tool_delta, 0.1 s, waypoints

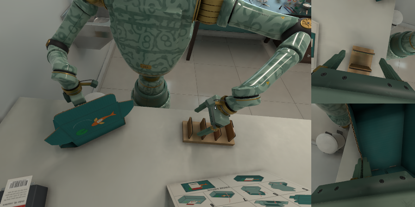R -307 622 408, 1 100 -3, 51 -3 -86, 3. L 206 562 312, -47 88 2, 6 1 100, 102. Base. Camera 682, 4 82 58, 100 -5 0

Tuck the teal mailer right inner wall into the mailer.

R521518510501501501497 L501499500500500500500 B500500500
